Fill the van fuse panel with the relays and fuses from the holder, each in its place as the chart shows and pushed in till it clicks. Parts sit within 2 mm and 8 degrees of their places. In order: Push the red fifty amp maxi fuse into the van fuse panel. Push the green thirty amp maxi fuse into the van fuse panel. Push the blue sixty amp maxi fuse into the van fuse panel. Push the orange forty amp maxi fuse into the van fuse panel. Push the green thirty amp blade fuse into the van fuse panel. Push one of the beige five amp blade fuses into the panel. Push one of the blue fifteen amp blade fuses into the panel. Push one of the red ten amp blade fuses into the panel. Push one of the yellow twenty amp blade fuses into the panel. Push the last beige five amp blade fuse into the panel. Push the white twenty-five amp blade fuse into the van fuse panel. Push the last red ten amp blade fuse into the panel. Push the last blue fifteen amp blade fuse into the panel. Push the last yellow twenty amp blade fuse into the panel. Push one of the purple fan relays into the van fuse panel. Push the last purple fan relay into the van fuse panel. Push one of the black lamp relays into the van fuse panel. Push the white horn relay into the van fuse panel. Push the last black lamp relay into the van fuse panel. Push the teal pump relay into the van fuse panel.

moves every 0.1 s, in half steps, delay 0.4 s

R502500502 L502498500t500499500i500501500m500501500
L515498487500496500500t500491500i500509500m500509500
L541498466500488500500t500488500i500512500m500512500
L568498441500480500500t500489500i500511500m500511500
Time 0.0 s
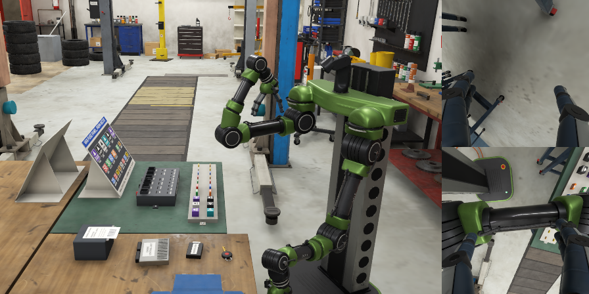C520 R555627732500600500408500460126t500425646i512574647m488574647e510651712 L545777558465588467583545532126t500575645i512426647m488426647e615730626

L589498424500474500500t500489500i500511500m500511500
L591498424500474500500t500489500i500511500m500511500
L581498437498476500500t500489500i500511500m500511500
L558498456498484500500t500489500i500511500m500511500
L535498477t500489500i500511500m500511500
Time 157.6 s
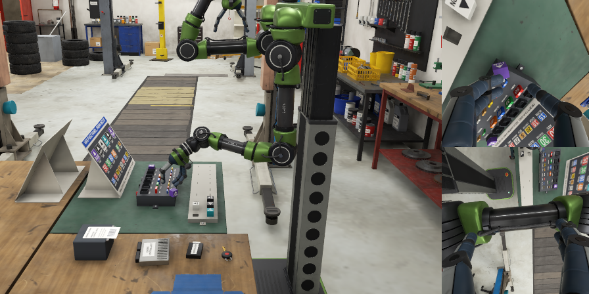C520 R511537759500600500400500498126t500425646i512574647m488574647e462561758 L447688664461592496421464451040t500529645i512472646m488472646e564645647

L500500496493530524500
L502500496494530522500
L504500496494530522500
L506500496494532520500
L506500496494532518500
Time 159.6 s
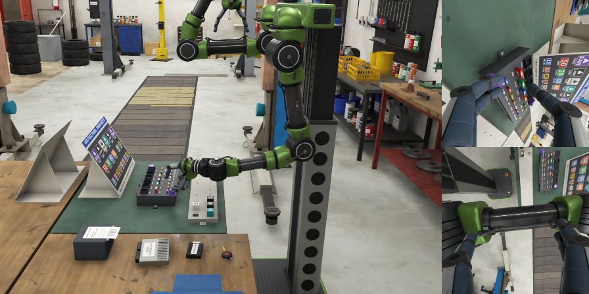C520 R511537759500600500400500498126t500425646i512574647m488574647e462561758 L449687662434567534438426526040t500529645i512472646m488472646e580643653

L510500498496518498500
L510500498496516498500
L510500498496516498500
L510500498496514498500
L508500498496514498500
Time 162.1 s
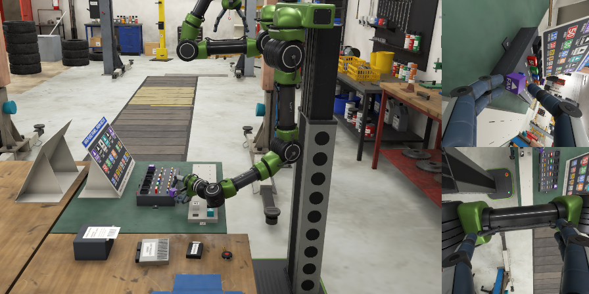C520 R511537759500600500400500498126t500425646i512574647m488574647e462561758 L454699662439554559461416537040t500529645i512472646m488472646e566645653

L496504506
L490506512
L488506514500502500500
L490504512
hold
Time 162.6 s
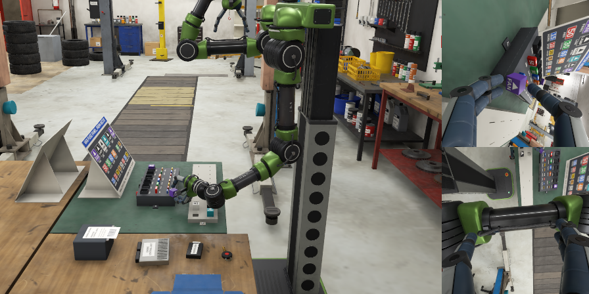C520 R511537759500600500400500498126t500425646i512574647m488574647e462561758 L454699662439553559462415537040t500529645i512472646m488472646e566645653

L498500504
hold
hold
hold
L502492500
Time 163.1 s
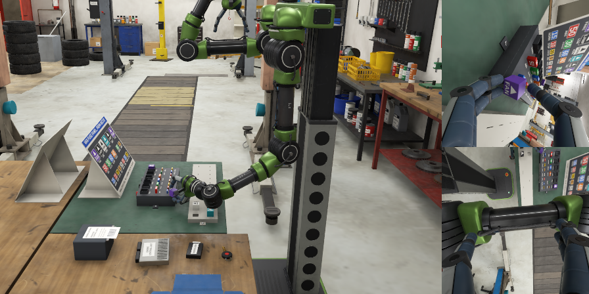C520 R511537759500600500400500498126t500425646i512574647m488574647e462561758 L452700664439553559462415537040t500529645i512472646m488472646e564645652

L502484500
L502484500
L502486500
hold
hold
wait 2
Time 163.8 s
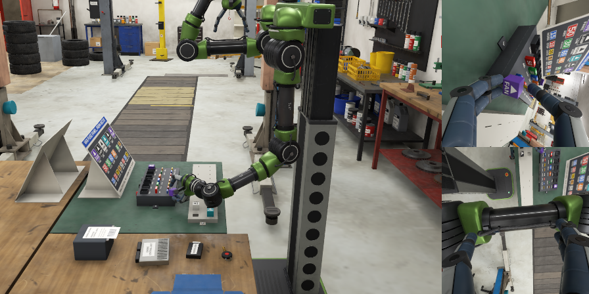C520 R511537759500600500400500498126t500425646i512574647m488574647e462561758 L452699664439553559462415537040t500529645i512472646m488472646e565645652

Lt500493500i500508500m500508500
Lt500498500i500502500m500502500
Lt500491498i500507499m500507499
Lt500496500i500505500m500505500
hold
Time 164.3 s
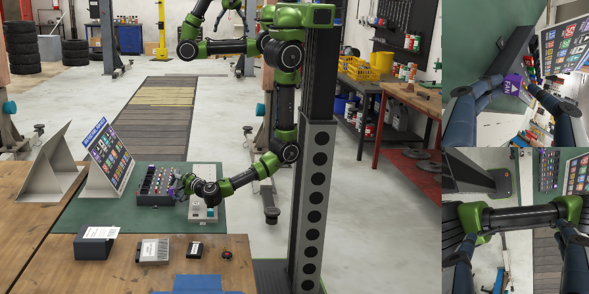C520 R511537759500600500400500498126t500425646i512574647m488574647e462561758 L452698664439553559462415537040t500529645i512472646m488472646e565645652

Lt500501501i500504500m500504500
Lt500495499i500504499m500504499
Lt500486495i500509497m500509497
Lt500477490i500515494m500515494
L504498500t500479491
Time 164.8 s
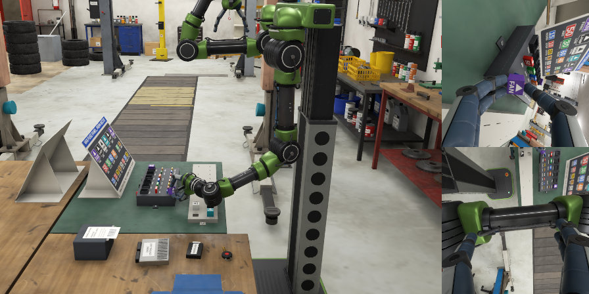C520 R511537759500600500400500498126t500425646i512574647m488574647e462561758 L452698664439553559462415537026t500522645i512479647m488479647e565645652

L504494500i500517494m500517494
L504490500
L502484500t500480492i500518493m500518493
L502478500
L500472500
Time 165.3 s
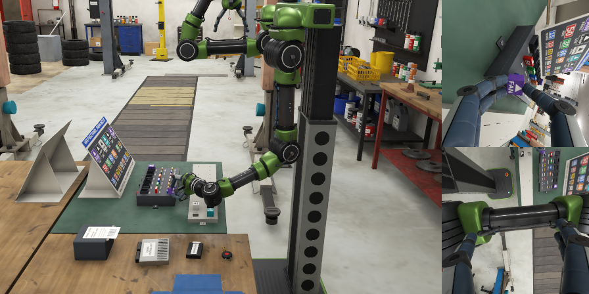C520 R511537759500600500400500498126t500425646i512574647m488574647e462561758 L452698664439553559462415537022t500519644i512480646m488480646e565645652

L500468500500500502500
L502474500
L502484500
hold
hold
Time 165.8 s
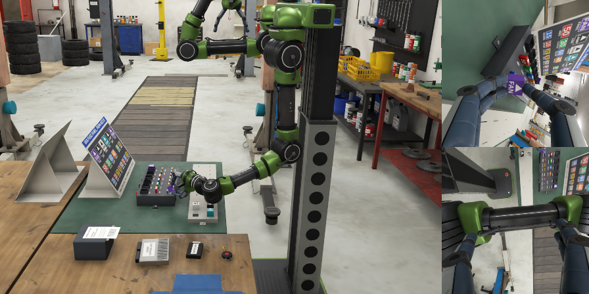C520 R511537759500600500400500498126t500425646i512574647m488574647e462561758 L452694664439553559462415537022t500519644i512480646m488480646e567645653

hold
L500484502500494502500
L496472502500488502500
L486470506500476504500
L476476509500466504500
L468484511500456500500
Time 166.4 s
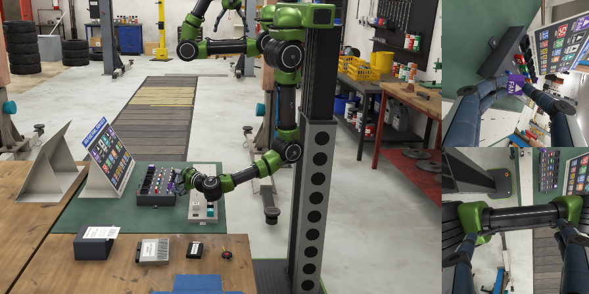C520 R511537759500600500400500498126t500425646i512574647m488574647e462561758 L452692664439553559462415537022t500519644i512480646m488480646e568645653

L464490513500452496500
L462492511498452492500
L462496511496454488500
L464496511496460484500
L468498511496466482500
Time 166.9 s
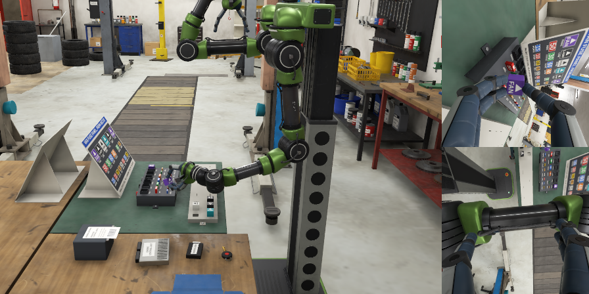C520 R511537759500600500400500498126t500425646i512574647m488574647e462561758 L447687665428552545457415529022t500519644i512480646m488480646e574644653

L470496511496472480500
L472498509496474480500
L472496509497478476500
L472498509497478474500
L470498509497480472500
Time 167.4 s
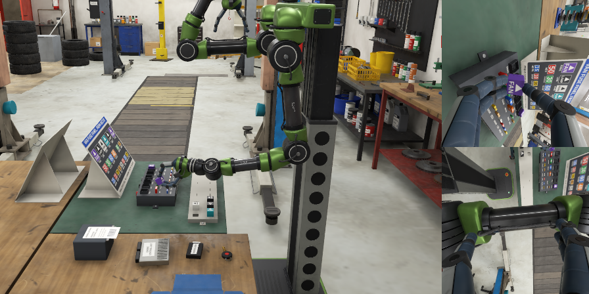C520 R511537759500600500400500498126t500425646i512574647m488574647e462561758 L439686667423560522442420516022t500519644i512480646m488480646e576644649

L470498507497480472500
L470498509499482468500
L470498507499482466500
L472500509499486464500
L472500507499488462500
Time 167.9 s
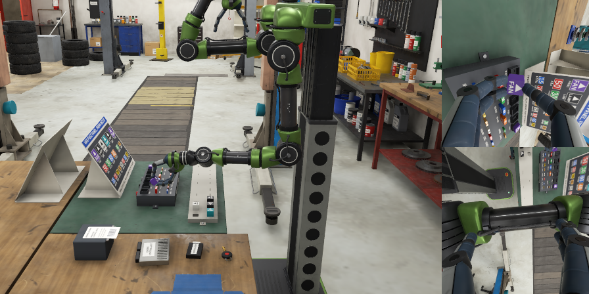C520 R511537759500600500400500498126t500425646i512574647m488574647e462561758 L432687669433573509427432507022t500519644i512480646m488480646e569645647

L474500507499492462500
L474500507499494464500
L478500506499496466500
L480500506499496470500
L482500504501498472500
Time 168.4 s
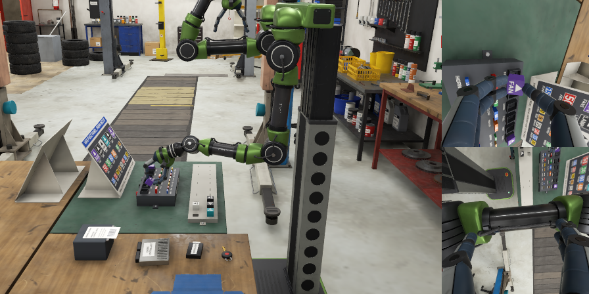C520 R511537759500600500400500498126t500425646i512574647m488574647e462561758 L426687670452588501412452499022t500519644i512480646m488480646e555646650

L484500504501498474500
L486500502501500474500
L488502502501500476500
L488502500500502478500
L490504502500502480500
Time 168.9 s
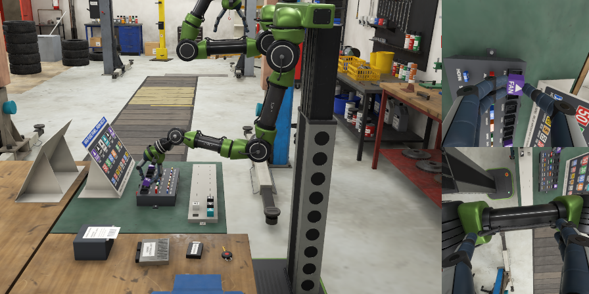C520 R511537759500600500400500498126t500425646i512574647m488574647e462561758 L422688671473596500404473496022t500519644i512480646m488480646e540644653

L492502502500502480500
L492502502500502482500
L494506500498500484500
L496510500498500486500
L498514500
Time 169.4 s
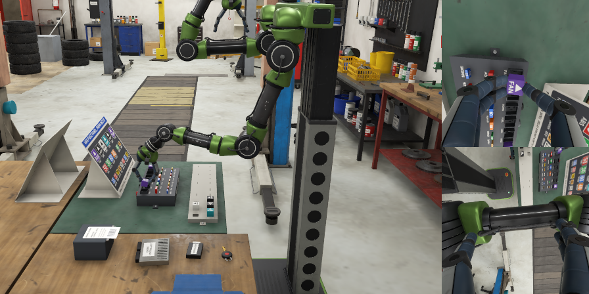C520 R511537759500600500400500498126t500425646i512574647m488574647e462561758 L420689672489599500401489497022t500519644i512480646m488480646e529641655

L500518500
L502514500500500498500
hold
hold
L502500500
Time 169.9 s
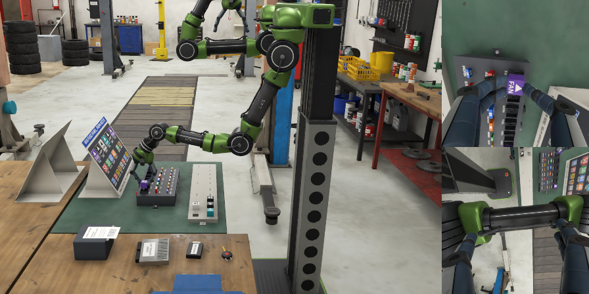C520 R511537759500600500400500498126t500425646i512574647m488574647e462561758 L419691672499600499400499497022t500519644i512480646m488480646e522638656

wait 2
L502502500
L502508500
L502516500
L502522500
L502526500
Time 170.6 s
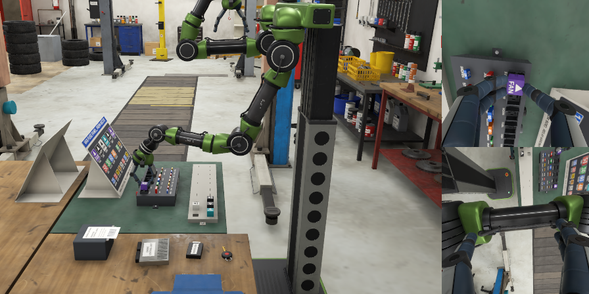C520 R511537759500600500400500498126t500425646i512574647m488574647e462561758 L419693672500600499400500497022t500519644i512480646m488480646e522638656

L502526500
L504528498
L504528498
L506526498
hold
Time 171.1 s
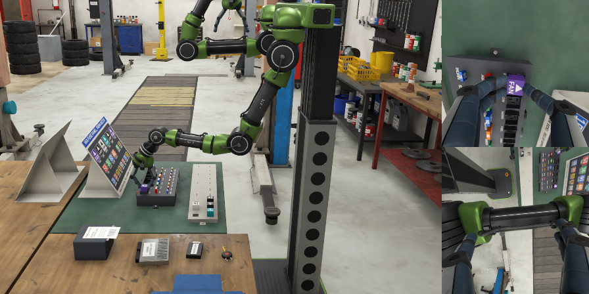C520 R511537759500600500400500498126t500425646i512574647m488574647e462561758 L418696672500600499400500497022t500520644i512481646m488481646e522638656

L506512498
L504504498
L504498498
L504494498
L504494498
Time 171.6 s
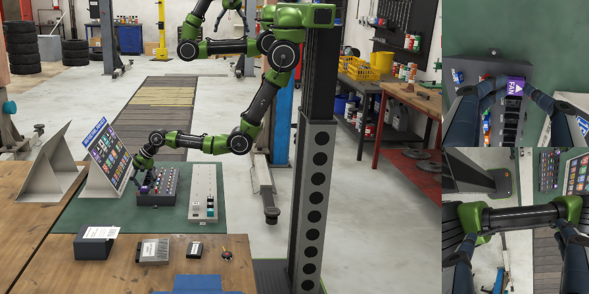C520 R511537759500600500400500498126t500425646i512574647m488574647e462561758 L418698672499600499400499497022t500520644i512481645m488481645e521638656

hold
hold
L504496500t500484494i500513496m500513496
Lt500494498i500504499m500504499
L502486500t500501500i500499500m500499500
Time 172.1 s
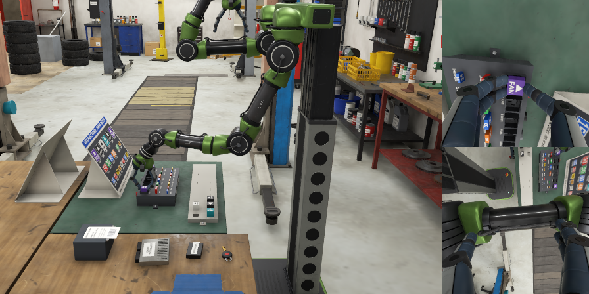C520 R510537759500600500400500498126t500425646i512574647m488574647e462561758 L418698672500600500400500497022t500520644i512481645m488481645e521638656

L508474498t500502500i500498500m500498500
L530460497t500502500i500497500m500497500
L562454493i500497500m500497500
L598464490t500502500i500497500m500497500
L620476489t500503500i500497500m500497500
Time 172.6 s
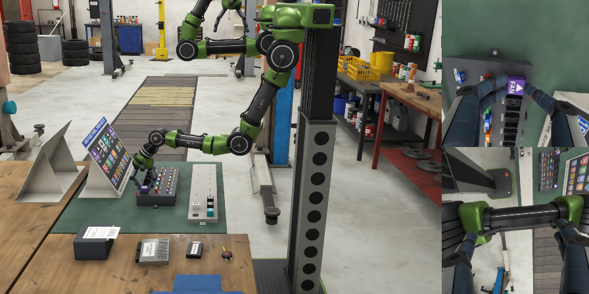C520 R511537759500600500400500498126t500425646i512574647m488574647e462561758 L419697672500600499400500497025t500522645i512480646m488480646e522638656

L634492487t500503501i500497501m500497501
L638500487
L640508487
L640512487500502498500
L640516487
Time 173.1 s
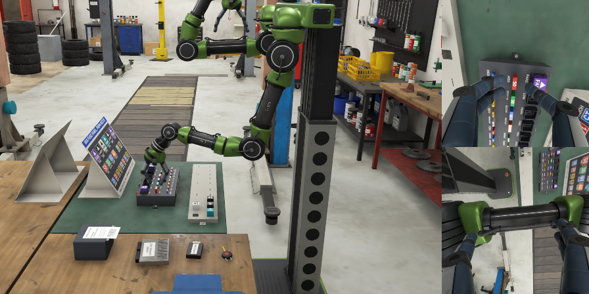C520 R511537759500600500400500498126t500425646i512574647m488574647e462561758 L434690670499600500400499497032t500525645i512476646m488476646e534642654

L638520487
L638524487
L632528487
L618532489
L598534490
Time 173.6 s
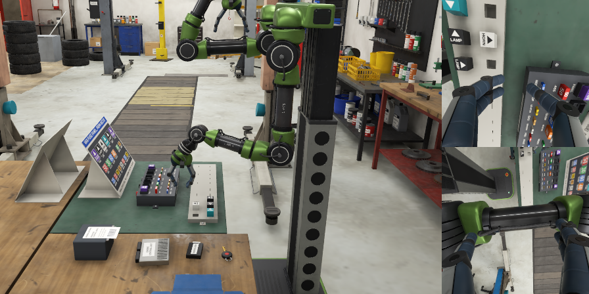C520 R511537759500600500400500498126t500425646i512574647m488574647e462561758 L462692668499600500400499498035t500527646i512474647m488474647e561646648

L570538494
L544538495
L522536498
L508528500
L504518500
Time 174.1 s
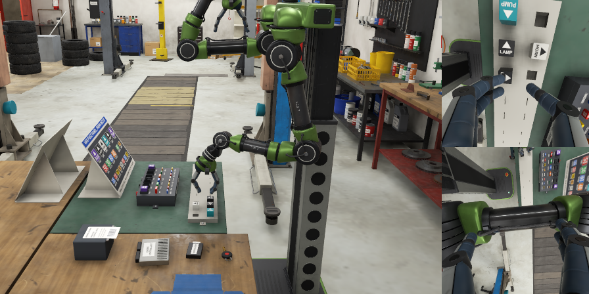C520 R511537759500600500400500498126t500425646i512574647m488574647e462561758 L487698665500600499400500498035t500527646i512474647m488474647e585641641

hold
hold
hold
L502504500t500496500i500504500m500505500
L502506500502500500500t500495500i500505500
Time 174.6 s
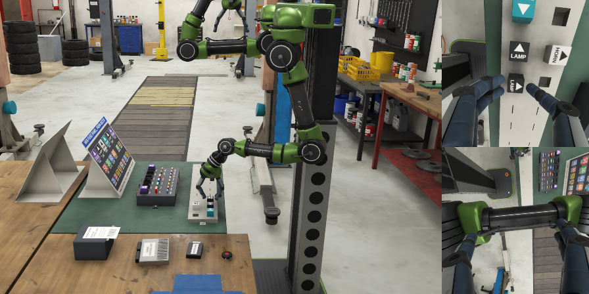C520 R511537759500600500400500498126t500425646i512574647m488574647e462561758 L490704665500600499400500498035t500527646i512474647m488474647e590639639

Lt500495500i500505500m500505500
Lt500495500i500505500m500505500
Lt500495499i500504499m500504499
L500496500t500487495i500510497m500510497
L498480502t500480491i500515494m500516494
L490460504t500482493i500514495m500514495
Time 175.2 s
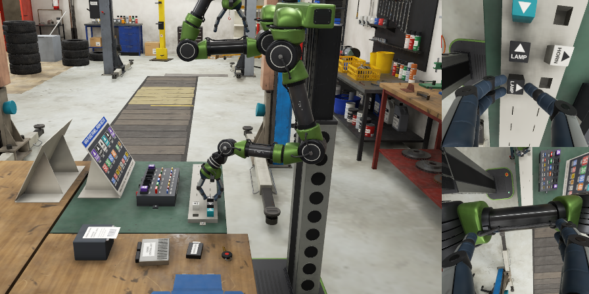C520 R511537759500600500400500498126t500425646i512574647m488574647e462561758 L490705665500600500400500498027t500523646i512478647m488478647e590639639

L462446511i500515495m500515495
L430440518t500484494
L401444526
L385452531
L377462533
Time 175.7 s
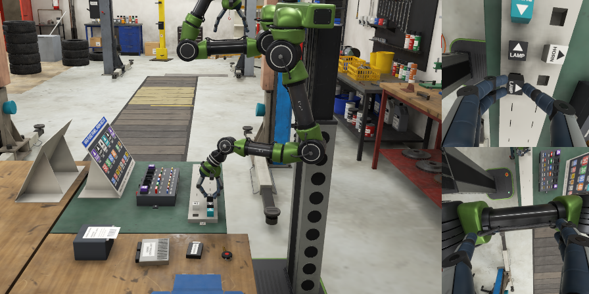C520 R511537759500600500400500498126t500425646i512574647m488574647e462561758 L489702665500600500400500498022t500519644i512480646m488480647e590639639

L373468535
L371472535
L371474535
L371478535
L371484535
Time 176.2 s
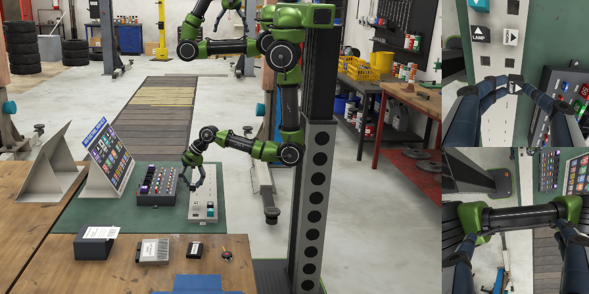C520 R511537759500600500400500498126t500425646i512574647m488574647e462561758 L468692671500600500400500498022t500519644i512480646m488480647e571645645

L371488533
L375494533
L387500530
L405506526
L432514518
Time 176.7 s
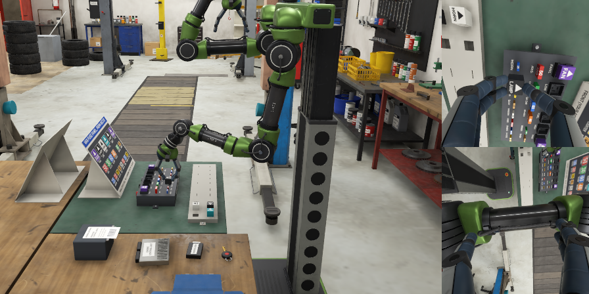C520 R511537759500600500400500498126t500425646i512574647m488574647e462561758 L441688678501600500400501498022t500519644i512480646m488480647e544644653

L456520513
L478522506
L490522502
L498514500t500485495
hold
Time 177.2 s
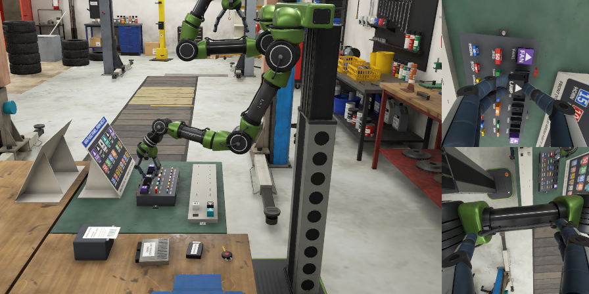C520 R511537759500600500400500498126t500425646i512574647m488574647e462561758 L421690684501600500400501498022t500519644i512480646m488480647e522638660

hold
hold
hold
L502502500t500485495i500513496m500514495
L500506500500502502500
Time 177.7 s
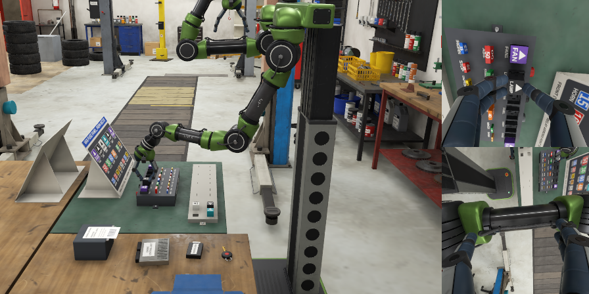C520 R511537759500600500400500498126t500425646i512574647m488574647e462561758 L418693684500600500400500498022t500520645i512480646m488480647e519637660

L500514498t500486495
L502522498
L504526498m500513495
L504526500
L504528500
L504528500
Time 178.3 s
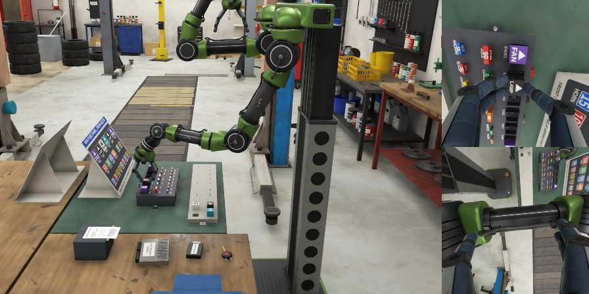C520 R511537759500600500400500498126t500425646i512574647m488574647e462561758 L418695684500600500400500499023t500520645i512480647m488480647e520637660

L504526498t500484494i500514495m500514495
Lt500483494m500515495
L506512500500500498500t500481492i500515495
L506504500t500480492i500516495m500516495
L504498500t500479491m500517495
